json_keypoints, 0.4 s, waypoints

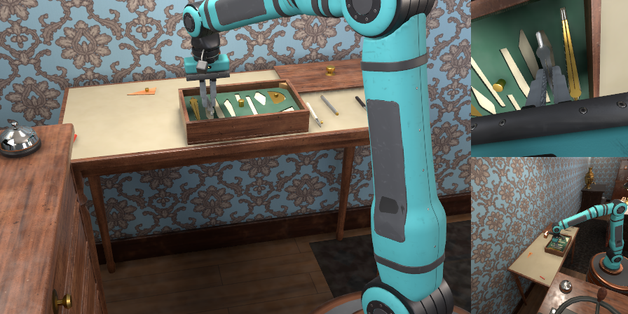R 725 88 69, 0 -1 -100, 35 94 -1, 12. Camera -411 651 688, 74 -42 -53, -50 -87 -2
{"arm": {"points": [724.9, 89.2, 189.2, 719.2, 73.4, 69.4, 730.3, 102.9, 69.1]}}

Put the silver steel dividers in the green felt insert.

{"arm": {"points": [726.7, 90.6, 187.1, 721.2, 76.6, 67.1, 730.9, 103.9, 67.0]}}
